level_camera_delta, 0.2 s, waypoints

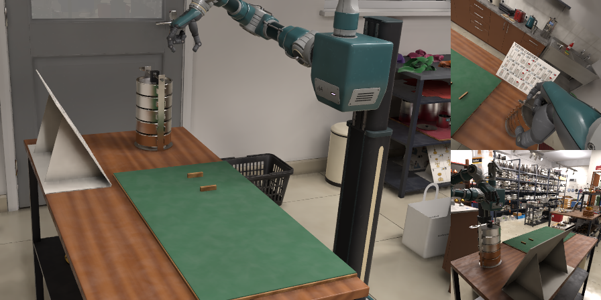R -115 384 1994, 7 99 -15, -89 -1 -45, 41, tips 14 9 117, 15 85 118, 7 44 74, -10 40 66, -21 39 59. Base. Camera 737, 2 34 94, 100 -5 0

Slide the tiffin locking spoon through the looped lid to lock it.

R551495504499500499501t500500500i500500500m500500500r500500500l500500500 B500500500
